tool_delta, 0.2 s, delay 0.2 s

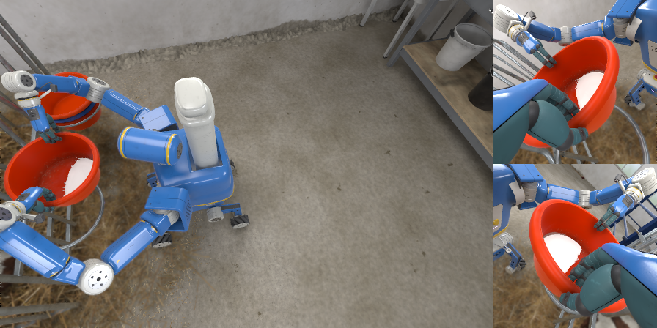R -726 880 563, 2 100 0, 25 0 -97, 16, tips 16 32 124, 22 61 125, 4 64 124. L -649 880 271, 2 100 2, 26 1 -97, 16, tips 15 -35 124, 20 -66 125, 4 -65 125. Base. Camera 1640, 4 89 46, 100 -5 0

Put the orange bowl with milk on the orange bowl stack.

R500497501500500501485t501525490i498482492m500490497 L500499500499500500485t503475489i500519493m500510496 B509411482
